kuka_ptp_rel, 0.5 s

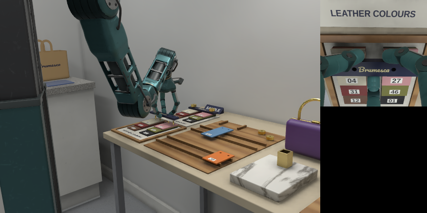R joints -47 22 102 22 -89 151, 359 362 853, 0 0 -100, -13 -99 0, 32, tips 0 -23 152, 19 11 152, -24 14 153. Torso joints 635. Base. Camera 4 -830 1193, 26 93 -24, 96 -28 -4

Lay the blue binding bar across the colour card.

PTP_REL {A1 0.10, A2 -0.16, A3 -1.71, A4 0.36, A5 1.12, A6 -0.99}
GRIP(17.3)
